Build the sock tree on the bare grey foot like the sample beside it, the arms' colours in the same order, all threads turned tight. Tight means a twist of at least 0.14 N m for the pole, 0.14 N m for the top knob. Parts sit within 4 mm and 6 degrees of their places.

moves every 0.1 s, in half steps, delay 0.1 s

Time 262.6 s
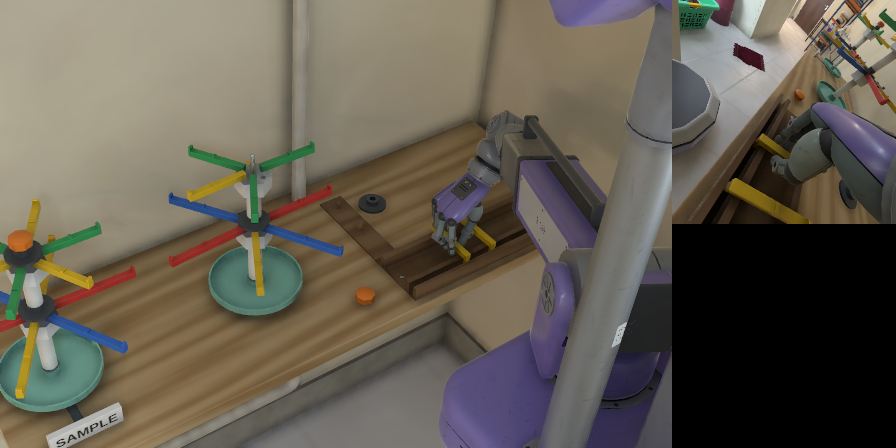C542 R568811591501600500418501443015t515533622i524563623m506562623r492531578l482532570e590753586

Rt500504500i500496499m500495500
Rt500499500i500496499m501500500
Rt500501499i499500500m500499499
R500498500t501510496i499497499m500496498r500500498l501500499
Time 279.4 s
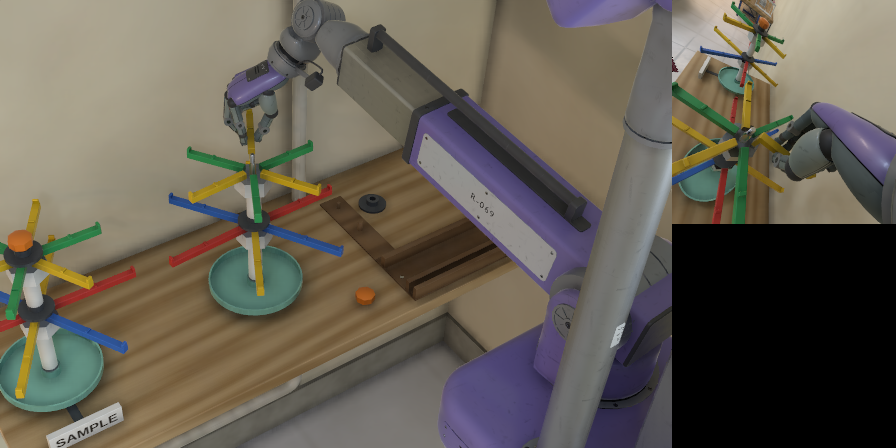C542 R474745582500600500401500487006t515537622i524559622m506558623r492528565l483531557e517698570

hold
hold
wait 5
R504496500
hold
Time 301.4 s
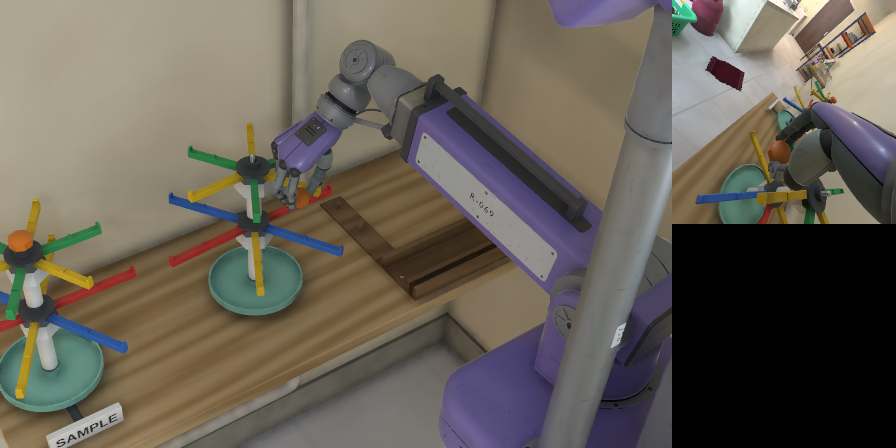C542 R492745546488599510422497437028t515524622i524567623m506568623r492529564l483531556e536701543

R417450559492544494500
R439468591488538492500
R466488605486532492500
R484508589487522494500
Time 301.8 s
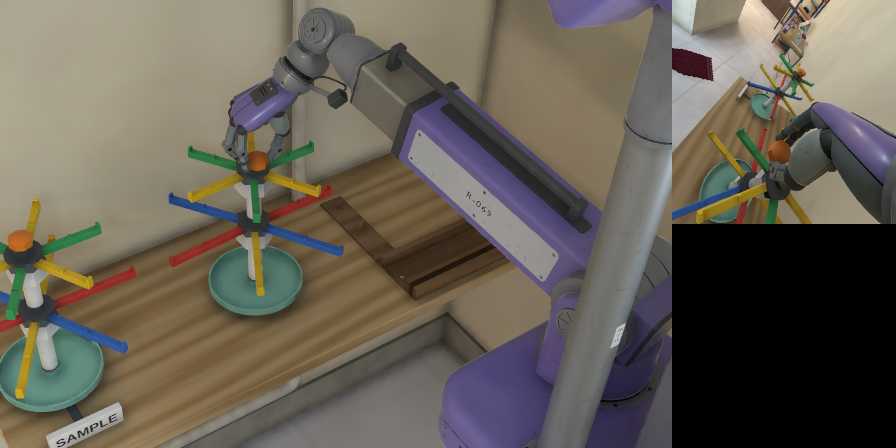C542 R477736559497600506407499462028t515524622i524567623m506568623r492529564l483531556e521692549

R493520560491514496500
R498516530
Rt501510498i500495499m500494498
R502498501
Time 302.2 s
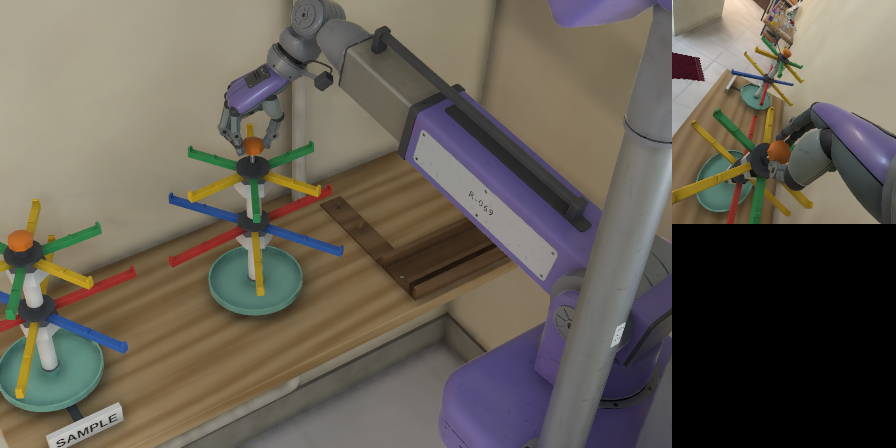C542 R475740569500600500405500470028t515524622i524567623m506568623r492529564l483531556e517694562

hold
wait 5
R503500499
R503504497502500501500
R503506499
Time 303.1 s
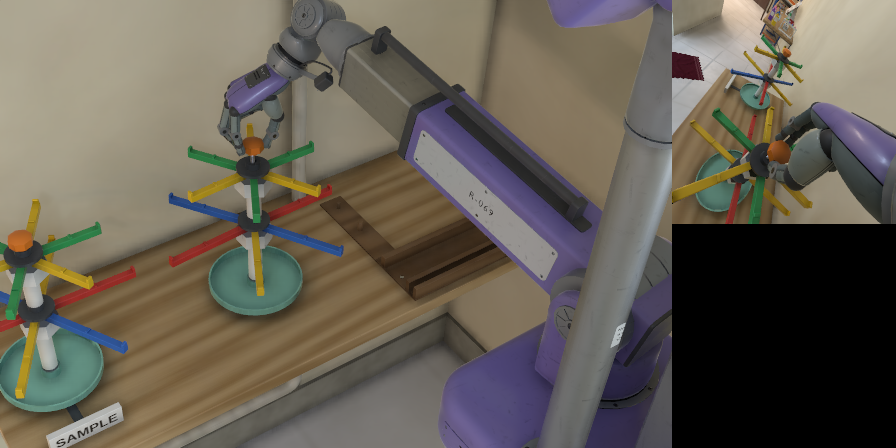C542 R475740569500600500404500470029t515524622i524567623m506568623r492529564l483531556e517694562

R500506500
R500504500
R502504501
hold
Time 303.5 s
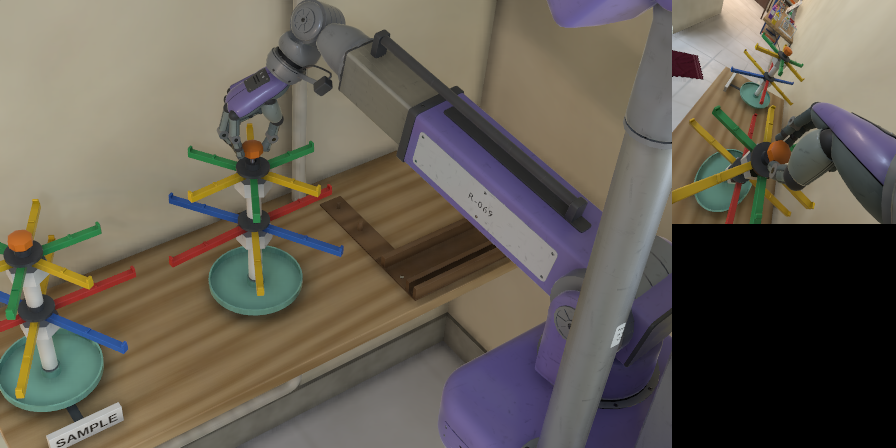C542 R475741569499600501404500470029t515524622i524567623m506568623r492529564l483531556e517695562

hold
R503498499
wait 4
R504496500
hold
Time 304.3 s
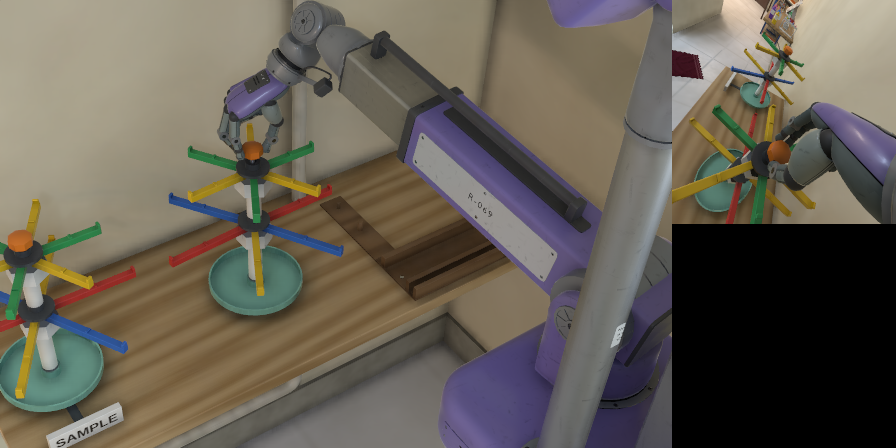C542 R475742569499600501404500470029t515524622i524567623m506568623r492529564l483531556e517696562

hold
Rt502511498
hold
R503500499
R503502499501500498500
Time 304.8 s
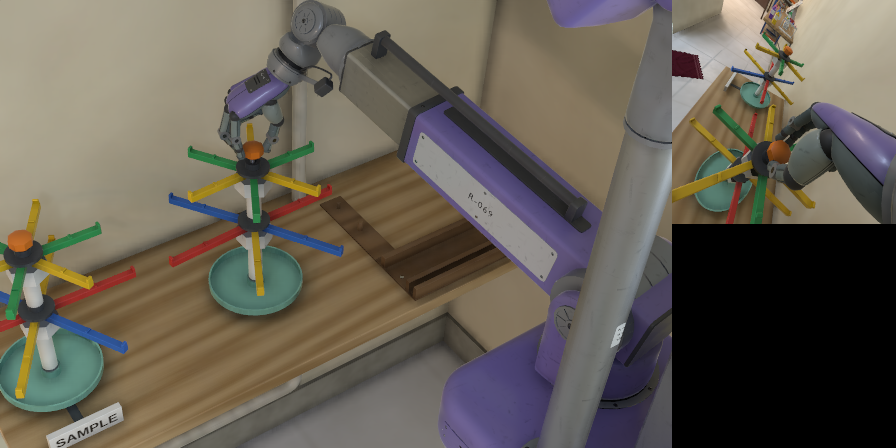C542 R475742569499600501404500470029t516524622i524567623m506568623r492529564l483531556e517696562

R503504499
R503504499
R503502499500510500500
R503500499500526500500
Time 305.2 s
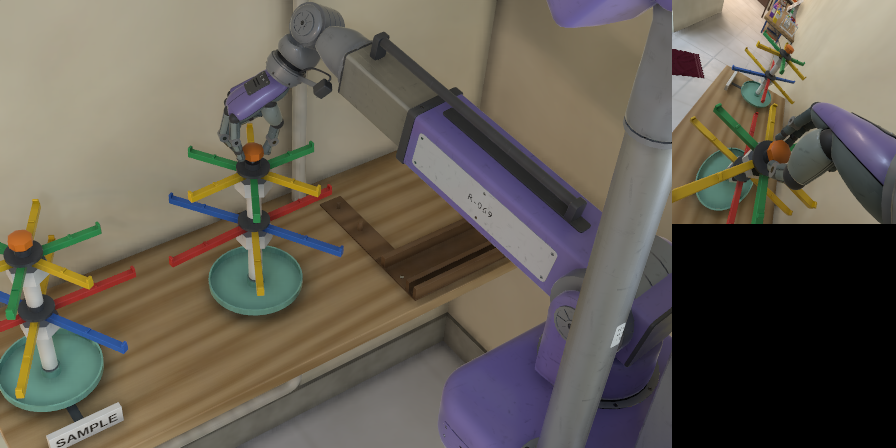C542 R475743569500600501404501470028t516524622i524567623m506568623r492529564l483531556e517696562

R503500499500544500500
R502500501502556501500t501513496i498494499m499493497
R502498501502562501500t502514496m499492497
R502498501500566500500t502515495i498493499
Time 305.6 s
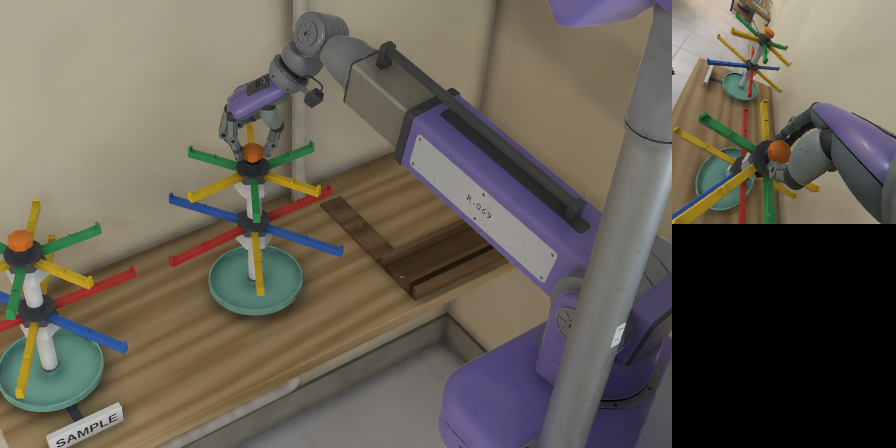C542 R475743570501600501400501498028t516524622i524567623m506568623r492529564l483531556e519697555

R502498501500560500500
R504498502502552501500t501513497i499493499
R502498501502536501500t501511497i500494499m500494498
Rt500510497i500495499
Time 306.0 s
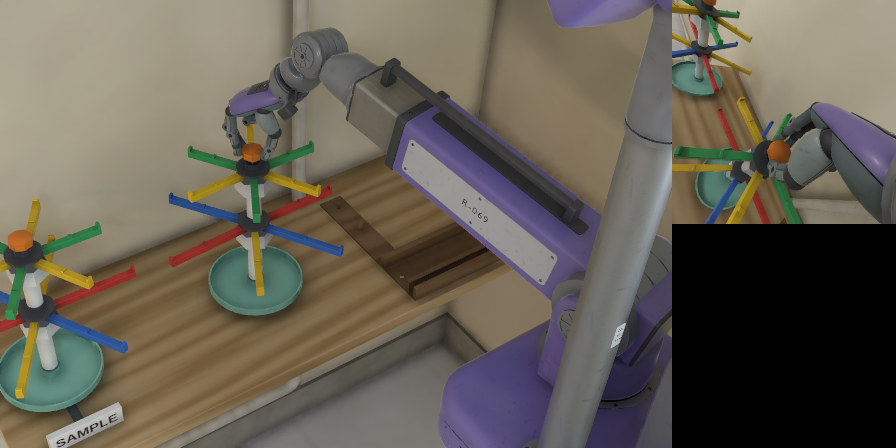C542 R475743570501600501408501540028t516524622i523568623m506568623r492529564l483531556e519697544

R502498501500504500500
hold
hold
Rt500505499i500498500m500497499r500500499
Rt501500500i500500501m500501500r500500501
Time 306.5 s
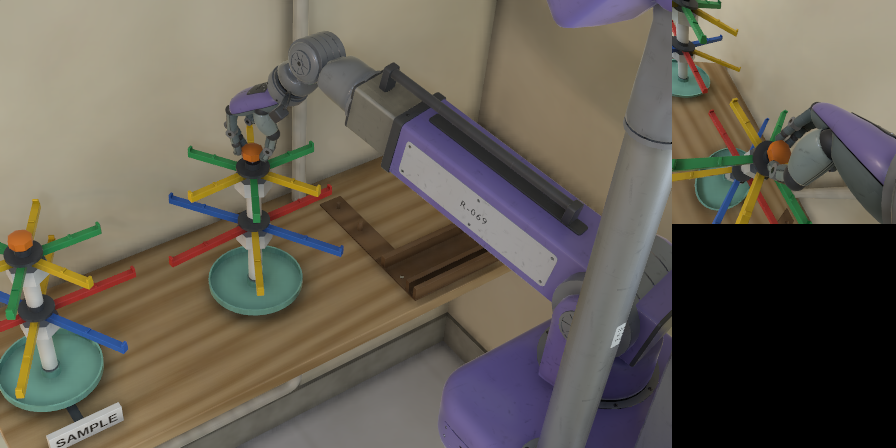C542 R475743570501600501412501547029t516524622i524567623m506568623r492529564l483531556e519697543

Rt500499500i500501500r499500500
Ri500501500m500501500r500500499
Rt500499500i500502500m500501500r500500499
Rt500499500i500502499m500501500
Rt500495500i500507500m500505500r500500501
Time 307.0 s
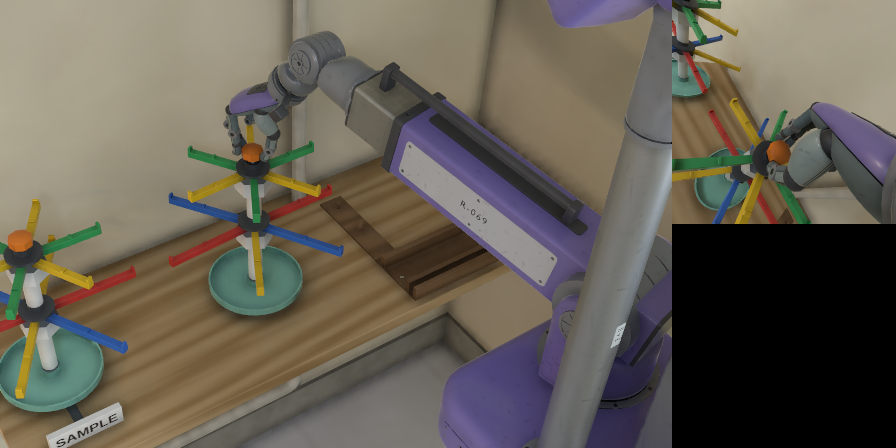C542 R475743570501600501412501547033t516522622i524570624m506569623r492529564l483531556e519697543

Rt499493500i500509499m500509500r499501505l500500502
Rt499493500i500509500m500509500r499501505l500500508
Rt499497500r499503507l499501511
Rr500501508l500501507
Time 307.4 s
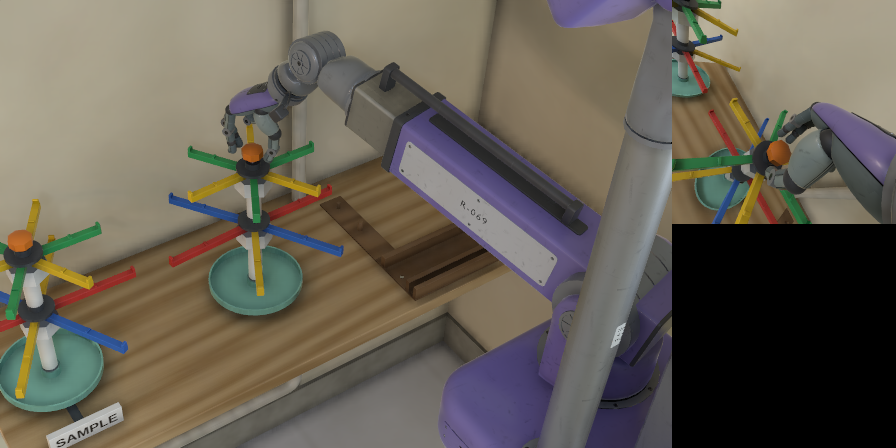C542 R475743570501600501412501547048t515515622i524579623m506578623r492529569l483531561e519697543

Rr500501507
R493498497500496500500l500501502
R472498490499488502500m501501500l500501505
R459498488498482504500
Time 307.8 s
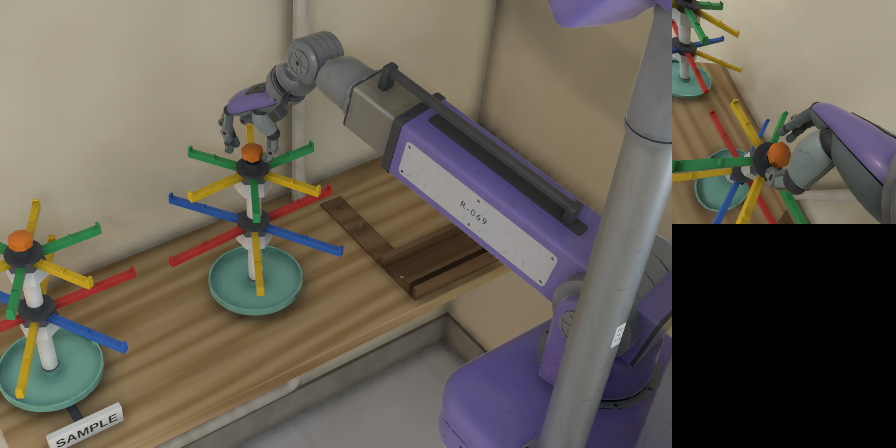C542 R474743569501600501411501545050t515515622i524580623m506579623r492531577l482532567e518697543

R457496494499480502500
R463498505499480502500
R470498517499480502500t498504499
R482498529499478502500t496505499
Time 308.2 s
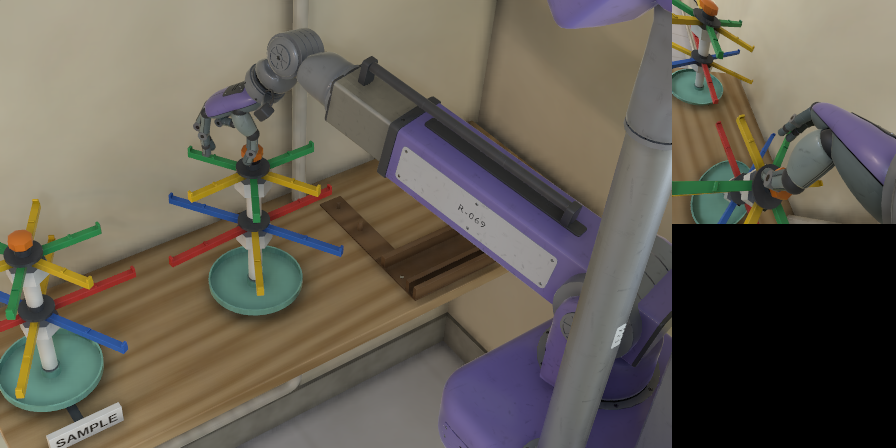C542 R465743568500600500405500532053t520512623i524580623m507580623r492531578l482532570e512697546

R497498536500478500500t493505499
R515500535500478500500t490501500
R531500525500478500500t489496500
R542502510502480501500t492491501
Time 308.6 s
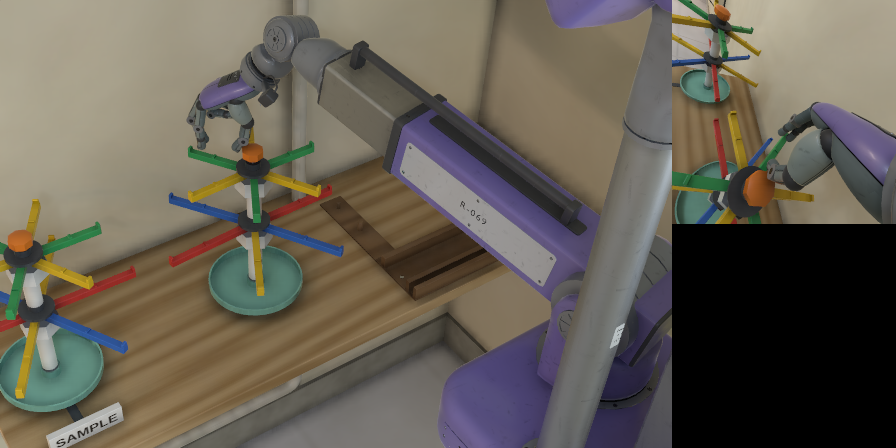C542 R464742574500600500401500517040t516525620i524580623m507580623r492531578l482532570e509696555

R543500493500480500500t496489501
R538498480499478502500t500490501
R527498468499478502500t502492501
R515498463500480500500t504495501
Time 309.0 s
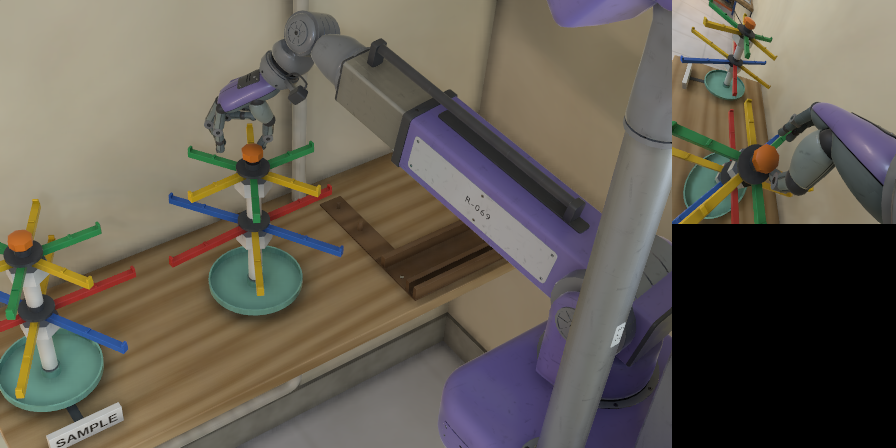C542 R471743573500600500400500502051t509514621i524580623m507580623r492531578l482532570e516697558

R500498461500480500500t505498501
R488498464500480500500t504502500
R476498470498480499500t504505500
R468500483498480499500t503507499
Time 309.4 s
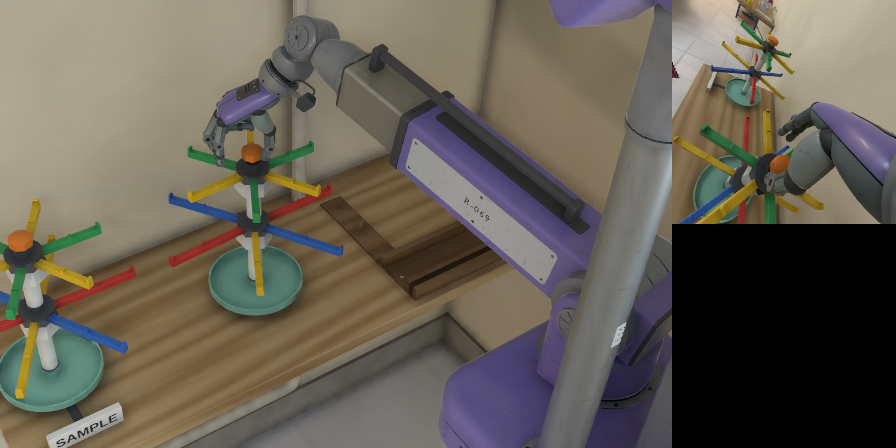C542 R471743565500600501401500487056t514509623i524580623m507580623r492531578l482532570e516697554

R463500499500480500500t501507499
R469498515500484500500t498508499
R478498534t494507499
R497500545t492503499
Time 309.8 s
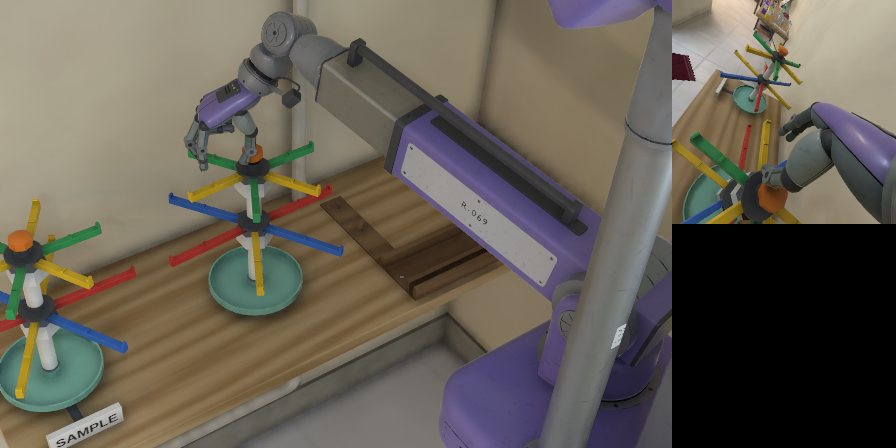C542 R464743564500600500403500475047t522518622i524580623m507580623r492531578l482532570e508696557

R516502542t490498500
R532502532t491492501
R543502517t494487502
R543500497t499485502
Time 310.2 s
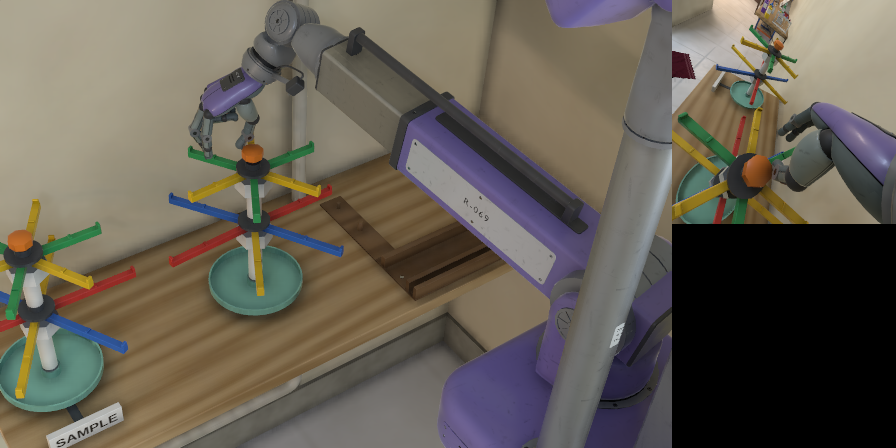C542 R466743572500600500403500474040t511525620i524580623m507580623r492531578l482532570e509696564

R539500482t502487502
R525498469t505491501
R510498463t506496501
R492498464t505501500
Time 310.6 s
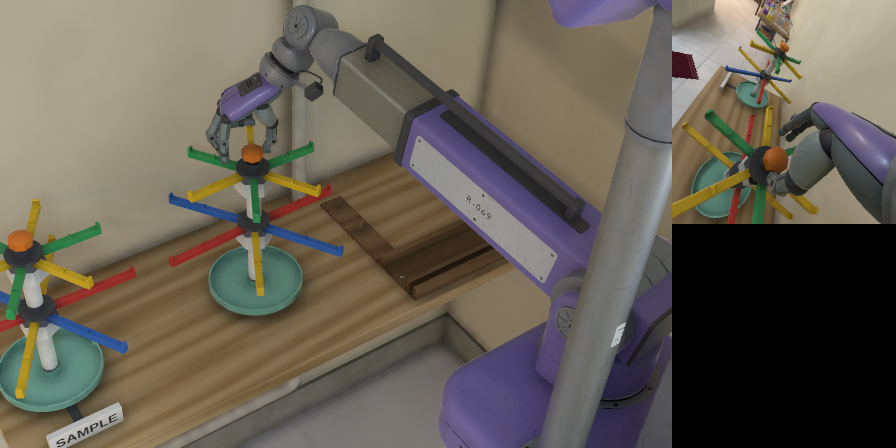C542 R472743568500600500403500474055t511510622i524580623m507580623r492531578l482532570e515697561

R477498472t504504500
R467498485t503505500
R463498503t501506499
R467500520t498507499
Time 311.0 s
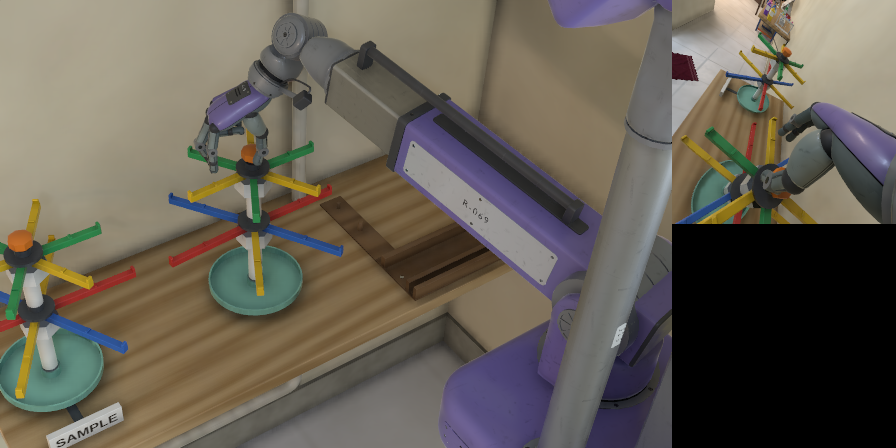C542 R467743563500600500403500475056t520510623i524580623m507580623r492531578l482532570e512697556

R477500536t493507499
R496500544
R515500544t489499500
R534502533t490493500
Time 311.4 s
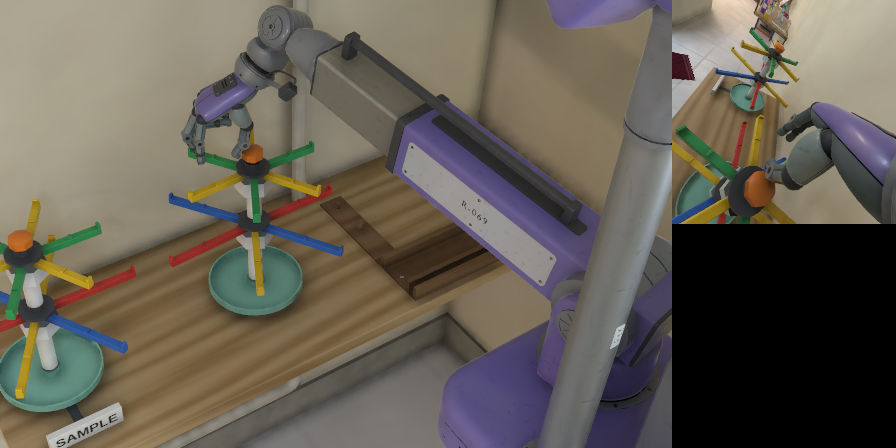C542 R463743569500600500403500475040t519525620i524580623m507580623r492531578l482532570e506696561

R543502517t493489501
R543502497t498486501
R537500481t502488501
R526498470t505492501
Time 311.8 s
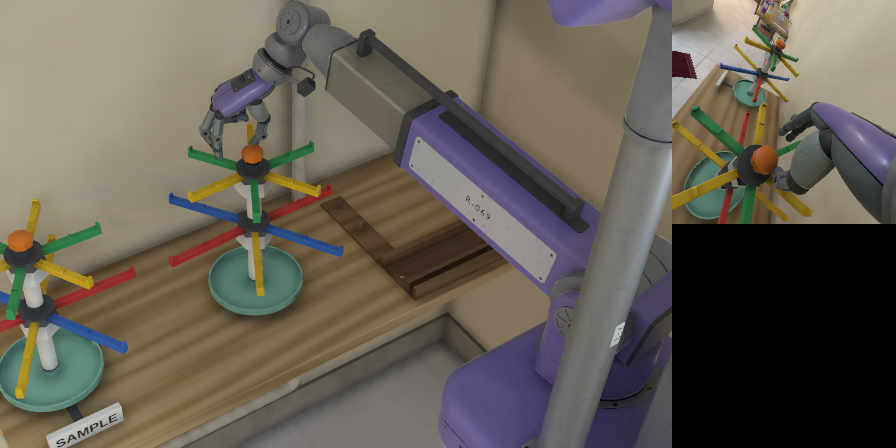C542 R470743571500600500403500475049t507517620i524580623m507580623r492531578l482532570e512697564

R510498463t506497501
R492498464t507501500
R478498470t506504499
R467498485
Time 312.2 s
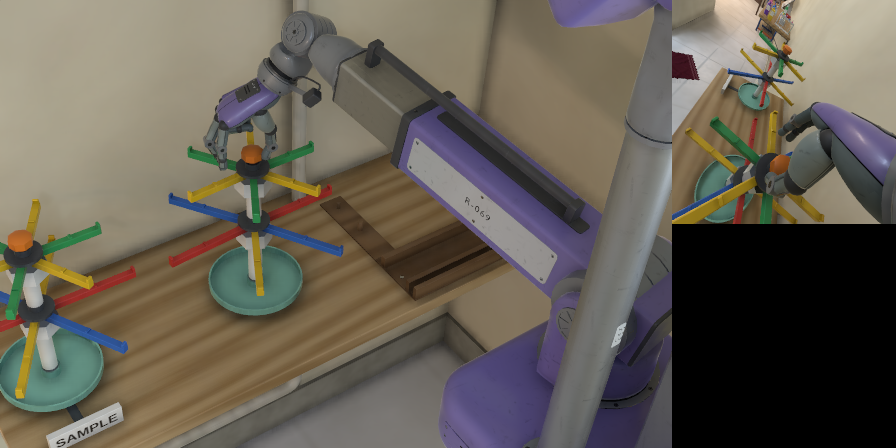C542 R471743564500600500403500475056t514509622i524580623m507580623r492531578l482532570e515697557

R461498500
R465498519t498504499
R477498536t494504499
R496500544
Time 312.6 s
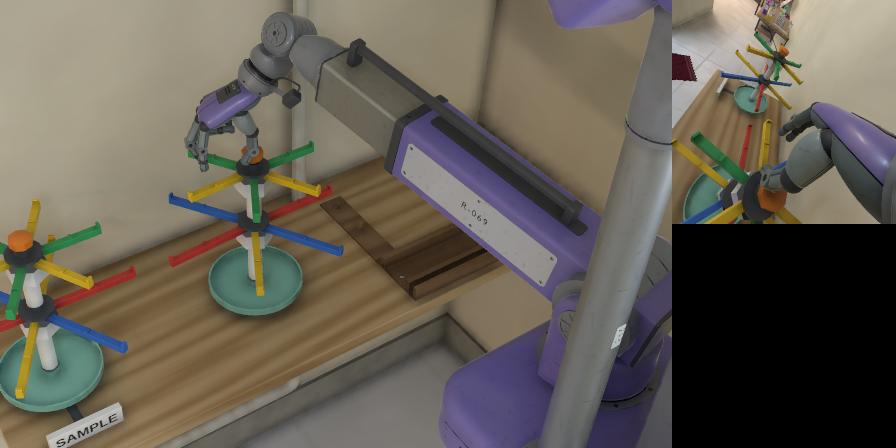C542 R464743564500600500403500475049t524516620i524580623m507580623r492531578l482532570e508697557

R515502544t490497500
R531504534t489492501
R542504519t492489501
R544502500t497487502
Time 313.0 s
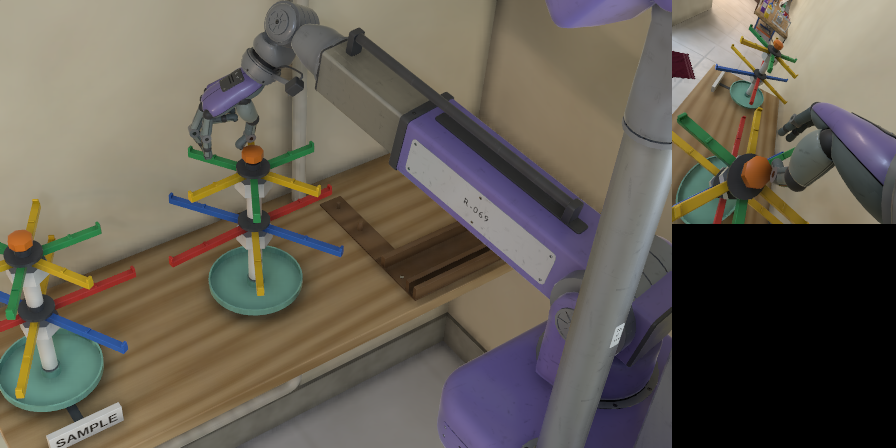C542 R466743572500600500403500475040t512526617i524580623m507580623r492531578l482532570e508696564

R539502482t502488502
R527500468t505492501
R511498461t507496501
R492498464t507499500
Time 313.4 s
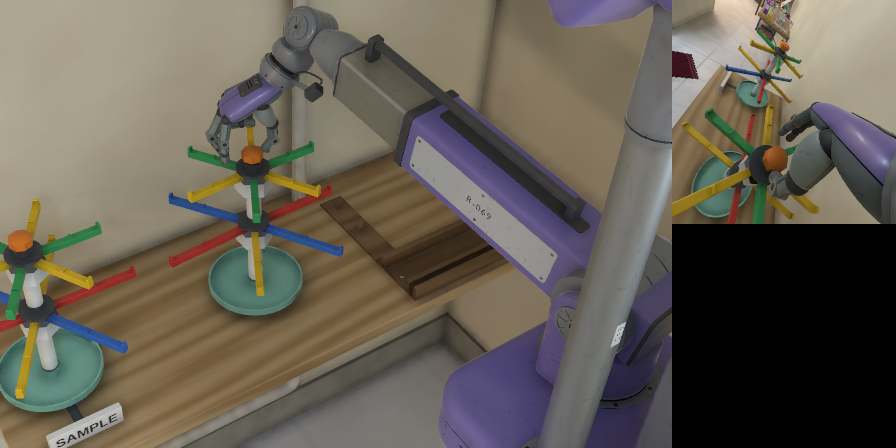C542 R473743568500600500403500475054t510511619i524580623m507580623r492531578l482532570e515697561

R475498472t506501500
R464498486
R462498503
R467498520
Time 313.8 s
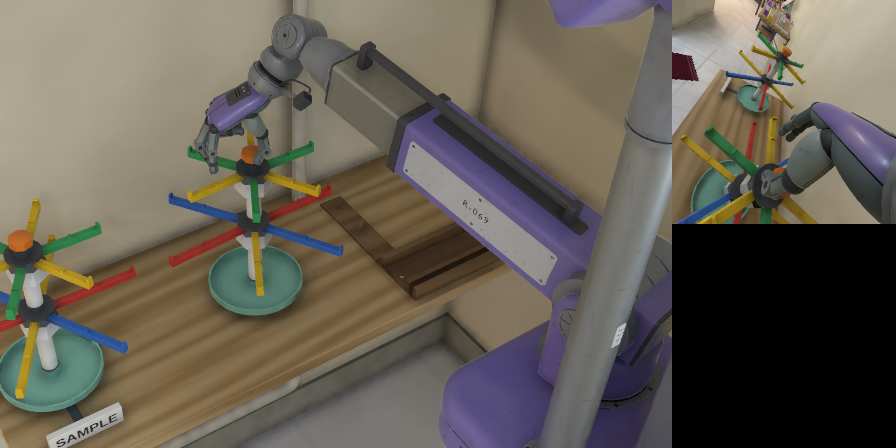C542 R467743563500600500403500475056t520509620i524580623m507580623r492531578l482532570e512697556

R477500536t494502500
R496500544t492501500
R514502546
R533504534t488491501
